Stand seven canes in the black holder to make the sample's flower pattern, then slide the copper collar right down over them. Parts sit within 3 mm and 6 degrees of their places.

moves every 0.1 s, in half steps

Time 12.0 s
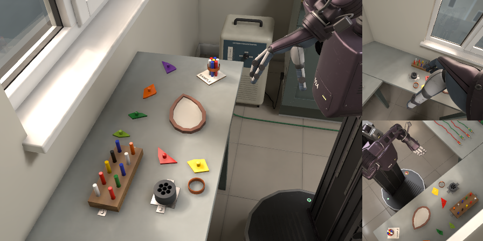C544 R544617395486590458405500531081t513490603i518589604m503590605r489590602l476588586e567561471

R501500498
R501504498
R501514498e500514500
R500528500e500530500
R500542500e500542500
R500550500e499544498
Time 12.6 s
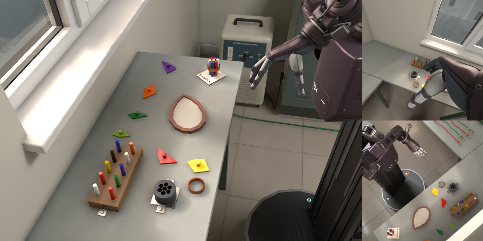C544 R544621395486590458405500531081t513490603i518589604m503590605r489590602l476588586e567566471

R501554498e499544498
R501550498e499544498
R501544498e500544500
R500542500e500544500
R500542500e500544500
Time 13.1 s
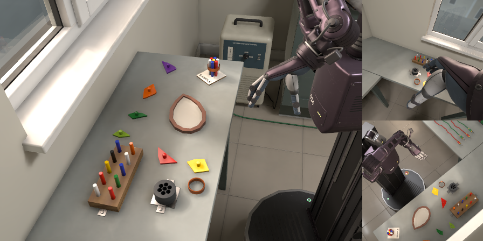C544 R544635395486590458405500531081t513490603i518589604m503590605r489590602l476588586e566577471

R501542498e500544500
R501544498e500544500
R501542498e500544500
R500544500e500544500
R501542498e500544500
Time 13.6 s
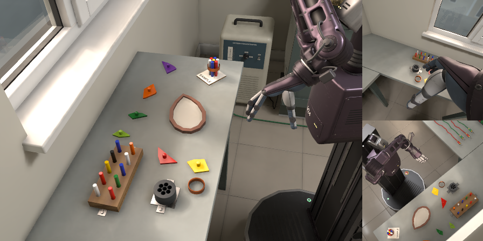C544 R544646395486590458405500531081t513490603i518589604m503590605r489590602l476588586e566588471

R501542498e502544501
R501532498e503542503
R500518500e501528504
Re499510502
hold
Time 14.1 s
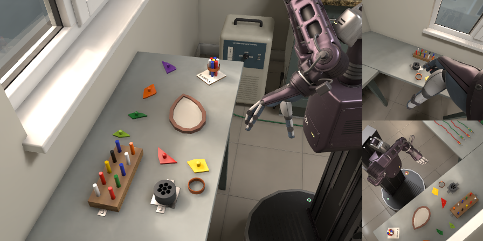C544 R544653395486590458405500531081t513490603i518589604m503590605r489590602l476588586e567597472

hold
hold
hold
B503503500
B512512502
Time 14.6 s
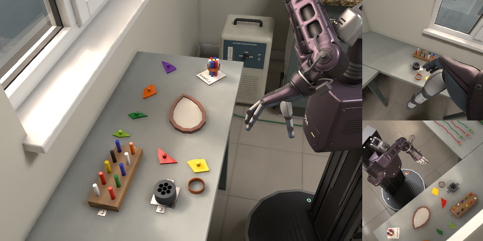C544 R544652395486590458405500531081t513490603i518589604m503590605r489590602l476588586e566596471

B522522503
B526526504
B522522503
B512512502
hold
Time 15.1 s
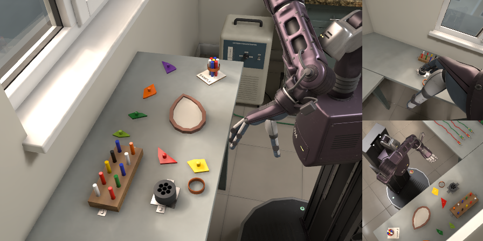C544 R534653382487590458405500530081t513490603i518589604m503590605r489590602l476588586e556596460

hold
R505498505
hold
hold
hold
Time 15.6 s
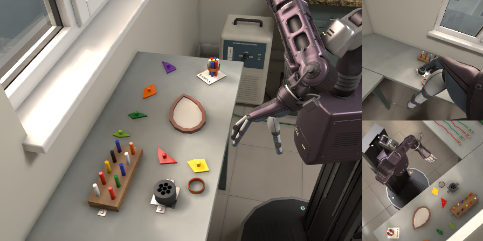C544 R535653384487590458405500530081t513490603i518589604m503590605r489590602l476588586e557596460

hold
hold
Ri499500500m500496500r500499500
Ri498500500m500476497r500485501l500495502
Ri496500500m501455480r500459492l502472506
Ri496500500m501454466r502447467l506450491
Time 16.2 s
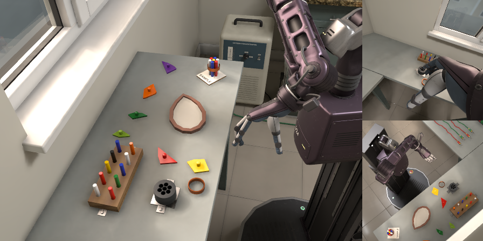C544 R535653384487590458405500530075t513490603i516589604m504566602r489573603l477580589e557596460

Rm501471461r502461457l506451467
Rm501489475r502482465l502472461
Rr501497484l501493472
Rm501499496r500499494l501501490
R499500498t500504501i500496501r500500495l501500496
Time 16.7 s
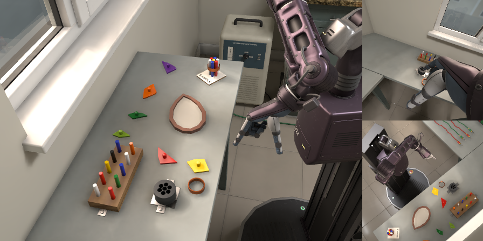C544 R535653384487590458405500530060t513489603i513588604m505537563r492533559l482532552e557596460

R491496494498498499500t500511501i500488501m500500499
R480490488494496498500t500513501i500488501
R455480482490494497500t500513500i500491499
R432472475486492496500t500511500i500492499
R411472476485492496500t500512500i500490500
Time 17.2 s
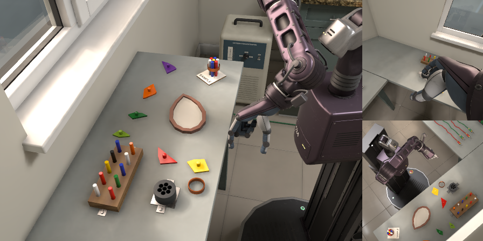C544 R527649380490587452404504526037t513505604i513573605m505537562r492533556l482532550e551599462

R401476482482494497500t500513500i500488500
R397482491484496500500t500511500i500488500e454530517
R397488499487498503500t500508500i500495500
R397496507489502503500t500502500i500496500
R397504514491504502500t500503500
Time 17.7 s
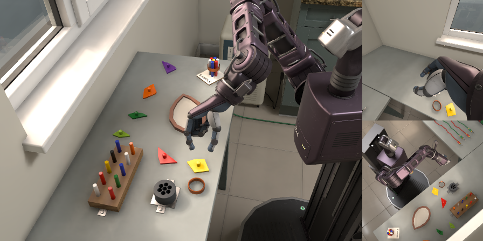C544 R504645378493581442403507522017t513519605i513560605m505537562r492533556l482532550e538608466

R399512520493504502500t500506498i500491498m500500499r500501499
R402518525495506503500t500502500i500499500m499500500r500501500e468530512
R407524529497508503500t500507498i500493498m500500499r500500499
R410530534499508504500t500498501i500503501m500500501r500500501
R413536539501508504500
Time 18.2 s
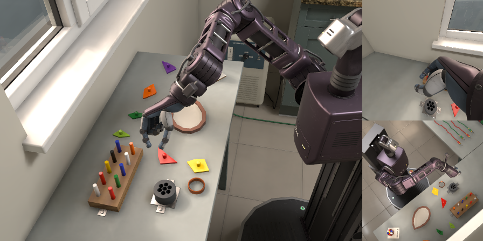C544 R475650385488578439404507527008t513525603i513554604m505536562r492534555l482532550e529617469

R416540542501508502500
R420544543503508503500e475532508
R423548546506510502500
R431552550506510502500
R435558551508510502500
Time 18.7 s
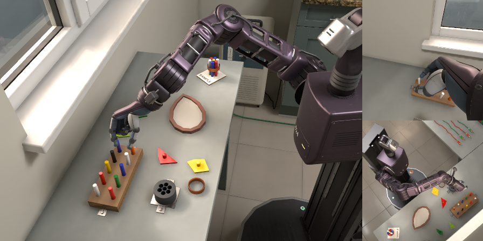C544 R454662397483580443406505534013t513521605i513557606m505536563r492534556l482532550e522626471

R441564550508508502500
R448568548508508500500
R454574548508508500500e484534506
R458578547510508501500
R469572539508506500500
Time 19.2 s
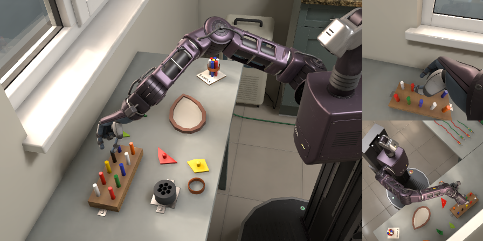C544 R440681410479584450409502541013t513521605i513557606m505536563r492534556l482532550e516636473

R480558530506504500500
R489540518504502501500
R497522505
R500512500502502501500
R502506499
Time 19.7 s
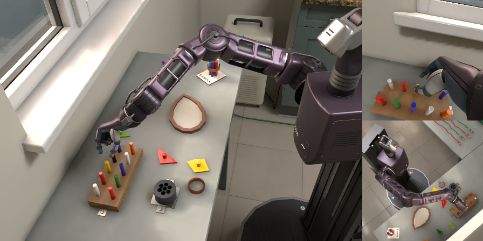C544 R437690415478586453410500543013t513521605i513557606m505536563r492534556l482532550e514641474

R502502499
hold
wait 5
R503498497
R505498497
hold
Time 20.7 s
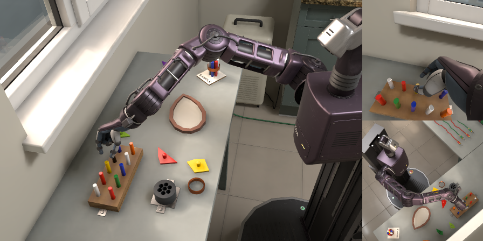C544 R437691415478586454410500543013t513521605i513557606m505536563r492534556l482532550e514641474

R502498499
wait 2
R497510497
R493520496
R493526496
R499522498
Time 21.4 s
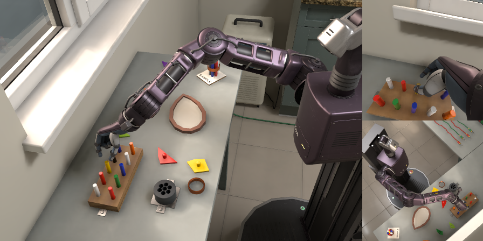C544 R436694415478586454410500543013t513521605i513557606m505536563r492534556l482532550e513644473

R502514499e499504498
R502508499e501498496
hold
hold
hold
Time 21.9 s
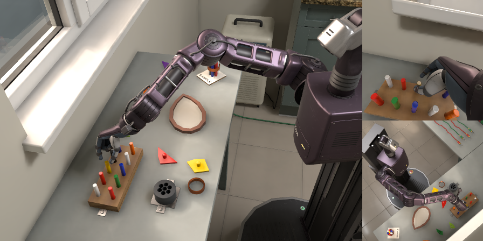C544 R436697415478586454410500543013t513521605i513557606m505536563r492534556l482532550e513644472

R502506499t500504499i500497499m500500499r500500499
R503514497500498500500t500507499i500494499m500500498r500500498l500501498
R503518497t500502500i500498500m500500499r500500499l500501500
R502516499t500505499i500496499m500500499r500500499l500500499
R502510499t500500501i500500501m500500501r500500501l500500501
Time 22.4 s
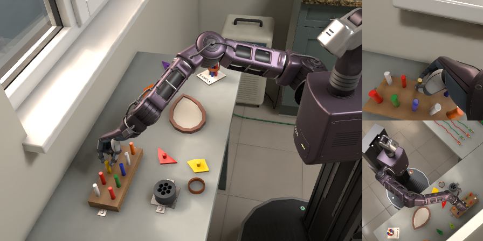C544 R436700415478586453409500542006t513526604i513553605m505536561r492534555l482533549e513646472

Rt500502499i500497499
Rt500503499i500496499m500500498r500501498l500500499
Rt500502500i500498500m500500501r500500501l501500500
Rt500504499i500497499m500500499r500500499l500500499
R502496499i500497499m500500498r500500498l500500498
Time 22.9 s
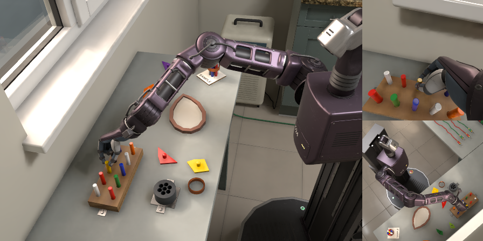C544 R436700414478586453409500542002t513529604i513551605m505536561r492534555l482533549e513646472

R502484499t500504499i500496499l500500498
R501466498m500500497
R501446498m500500497r500500498l501501498
R504432499r500500498
R511426497t500504499e514462502
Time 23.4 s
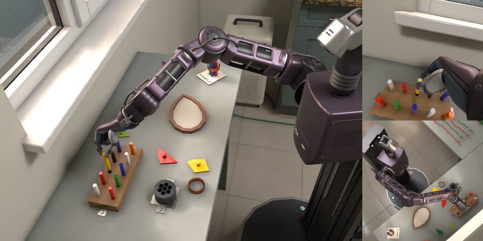C544 R436689415478586453409500542002t513529604i513550605m505537557r492534551l482534546e514642473

R521430491m500500499r500501498l500500499e517456498
R543448478e518458503
R567470468e519460507
R587486461e521458506
R599494456e523458500
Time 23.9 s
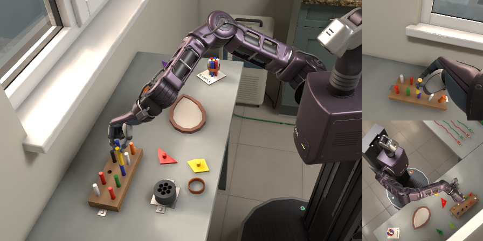C544 R451679408478586453409500542002t513529604i513550605m505537556r492535549l482534545e519631474

R601498455e522462494
R599500454e520466487
R597502456e512480487
R591502460e503494488
R566506472
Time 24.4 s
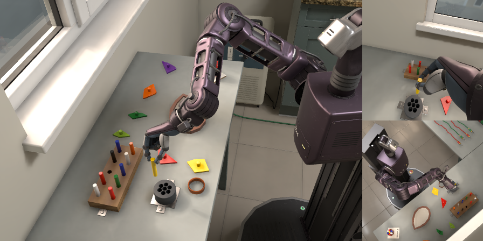C544 R474680398478586453409500542002t513529604i513550605m505537556r492535549l482534545e523624471

R541510480
R520508489
R510504494
hold
hold
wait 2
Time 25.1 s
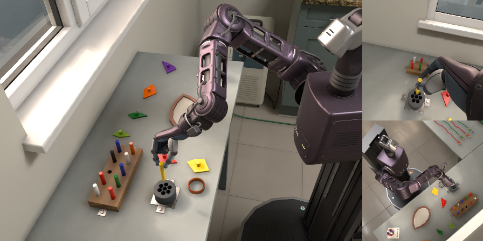C544 R478681396478586453409500542002t513529604i513550605m505537556r492535549l482534545e523624470

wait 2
R501504498
R500510500
R500526500
R502540499
R503544497
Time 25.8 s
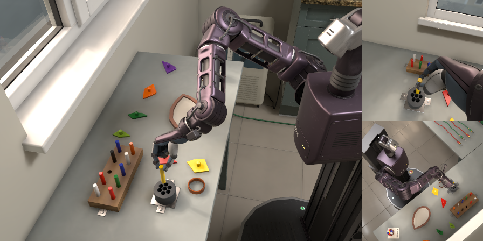C544 R478686396478586453409500542002t513529604i513550605m505537556r492535549l482534545e521627469

R502540499
R502532499
R502526499
hold
R502504499
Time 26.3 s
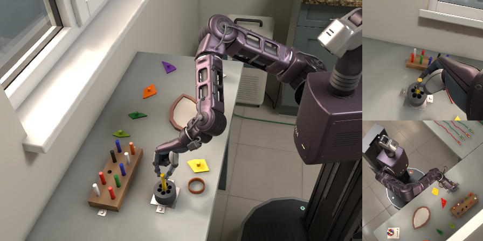C544 R478694396478586453409500542002t513529604i513550605m505537556r492535549l482534545e518631468

hold
hold
hold
R501512498
R501526498
R500530500
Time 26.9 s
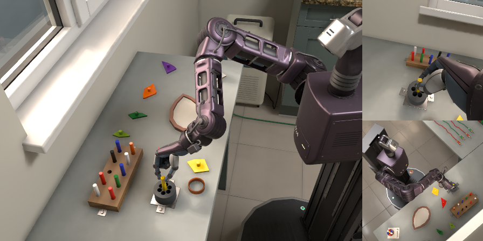C544 R478696396478586453409500542002t513529604i513550605m505537556r492535549l482534545e518633468

R502524501t501503499
R502514499t500501500i500499500
Rt500499500i500501500
Rt500497500i500503500
hold
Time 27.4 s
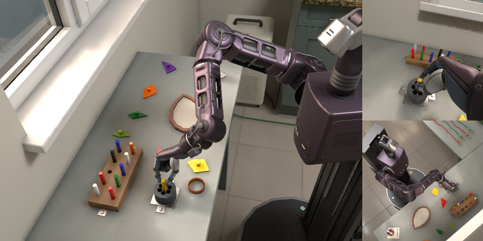C544 R478700396478586453409500542004t513527604i513552605m505537556r492535549l482534545e516635467

hold
Rt500498500m500500502r500500502l500500501
Rt500498500i500502500m500501503r500498503l500499502
Rt500498501m500501503r500498503l501498503
Rt500498501m500501503r500499503
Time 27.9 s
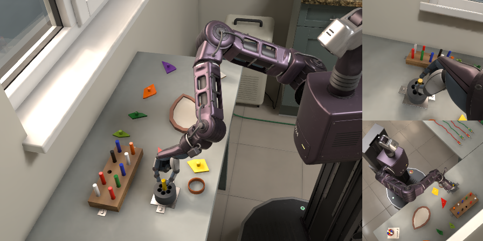C544 R478700396478586453409500542009t513524604i513555605m505537559r492533552l482532547e517635467

Rl500499502
Rl500500501
Rm500500501r500500501
R502498499t500498500i499502501r500500501l500501501
R502484499m500500501r500500501
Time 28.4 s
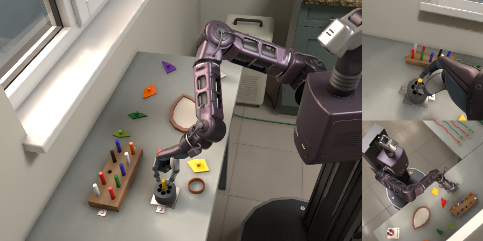C544 R478700396478586453409500542012t512523605i513556605m506537561r492533554l482532549e517635467

R500468500t500498500
R490458499m500499501r500500501l500500501
R476462496
R447474490
R417486486e491516479
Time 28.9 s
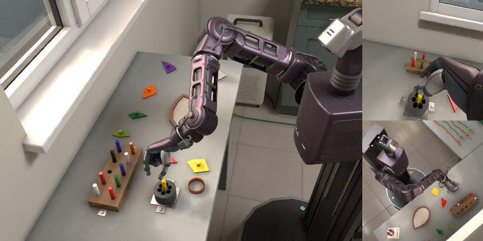C544 R472691395478586453409500542013t512521605i512557606m506537562r492533555l482533550e518633468

R396494485e486528469
R390498485e483538462
R396508485e483548456
R408514488
R436524491
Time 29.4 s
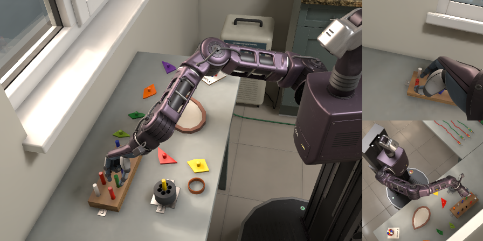C544 R444693392479586453409501542013t512521605i512557606m506536562r492533555l482533550e514643459

R467528493
R490522497499502502500
R501510498
hold
hold
hold
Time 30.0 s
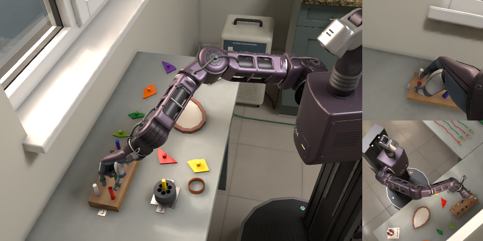C544 R442697391478586453410500543013t512521605i512557606m506536562r492533555l482533550e513647456

R502506501t500502500i500497500
R502514501i500497499
R500518500t501506499i501492498r500501499l500500499
R501516498t500503500i500498500r500501500l501500500
R502510499t501504499i501495499l500500499
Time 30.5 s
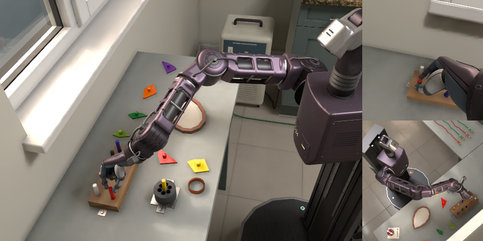C544 R441700391478586453410500543006t513526604i513552605m506536562r492534555l482533550e512649456

Rt500504499i501495499m500500498r500500498l500500498
Rt500499500i500501500m500500501r500500501l500500501
Ri499502501r500500501l500500501
Rt500503500i500498500m500500501r500500501l500500501
R502496499t500505499i500495499m500500497r500500497l500500498
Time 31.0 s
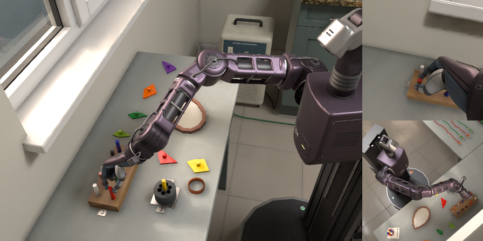C544 R442700392478586453410500543004t513527604i513550605m506536562r492534555l482533550e512650456

R502484499t500506499i501494498m500500497r500500497l501500498
R502466499t499500500i500499500m500500501r500500501l501500500
R502446499t501504499i501496499m500500501r500500501e508472500
R502430499t501505499m500500498r499500499l500501499e511464499
R511424499i501495499l500500498e512460503
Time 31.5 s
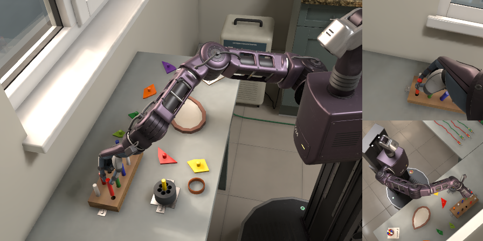C544 R442691391478586453410500543002t513528604i514549605m506537561r492534554l483533549e513644456

R523430500e514458510
R549448501m500500497r500500498l500500498
R574470501t500505499i500494498r500500498
R595484503
R605494503e522454533
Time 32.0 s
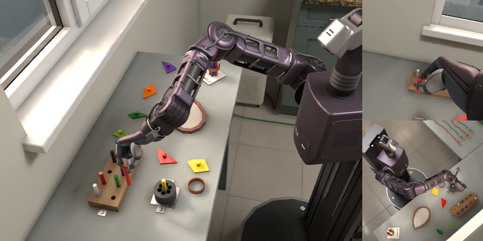C544 R458679392478586453410500543002t513528604i513549605m506537556r491534551l482533546e517633462

R609500502t501506498r500501499l500501499e524456527
R601504502e522462518
R576508502
R548512500
R523510498
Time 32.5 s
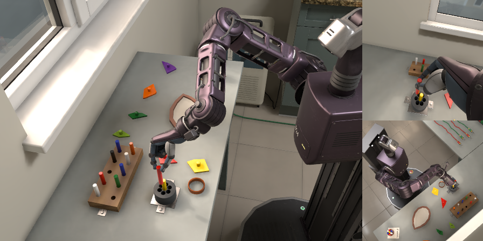C544 R477681393478586453410500543002t513528604i513549605m506537556r492535550l482534545e522625467

hold
hold
hold
R500504500
R498510499
R498526499
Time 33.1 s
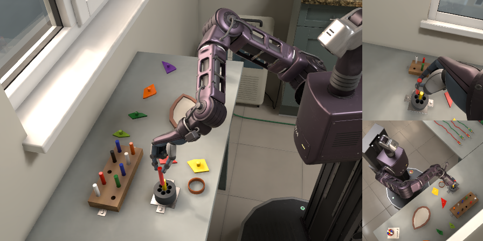C544 R477682393478586453410500543002t513528604i513549605m506537556r492535550l482534545e521626467

R500540500
R501544498
R501538498
R502532499e494512492
R502524499
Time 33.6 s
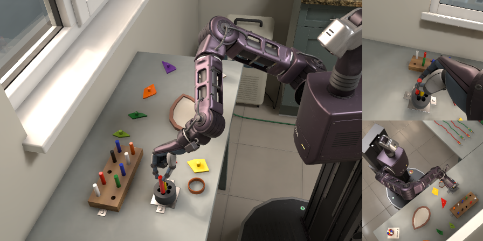C544 R477691393478586453410500543002t513528604i513549605m506537556r492535550l482534545e519631465

R502514499
hold
hold
hold
R502512499
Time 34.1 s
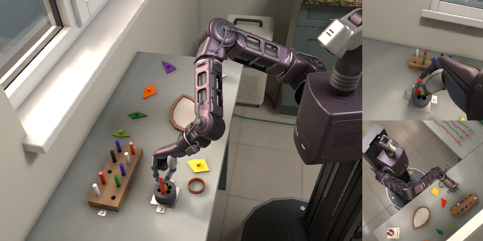C544 R477694393478586453410500543002t513528604i513549605m506537556r492535550l482534545e518631465

R502524499e487524501
R502530499e484532504
R502524501t501504499i501496499e486530505
R502514501t500501500i500499500e493518504
Rt500499500i500501500
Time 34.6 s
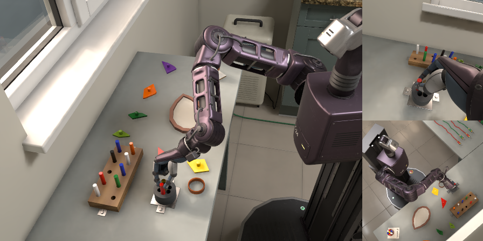C544 R477700393478586453410500543003t513528604i513550606m506537556r492535550l482534545e515637465

Rt500497500i500503500
Rt500496500i500504500
hold
Rt500498500i499503500m500500502r500500502l500500501
Ri499502500m500500504
